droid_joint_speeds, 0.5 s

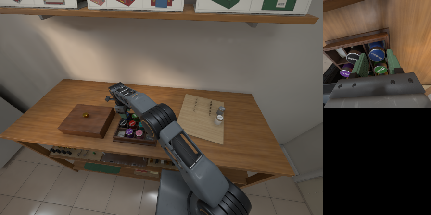R joints -49 60 49 0 70 -41, 471 465 966, 0 0 -100, 100 -1 0, 48. Torso joints 543. Base. Camera 18 177 1569, 66 8 -75, 13 -99 0

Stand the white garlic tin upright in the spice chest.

[0.25, -0.62, 0.87, -0.02, -0.25, 0.03, 0.39, 0.000, 0.000, 0.000, 0.000]
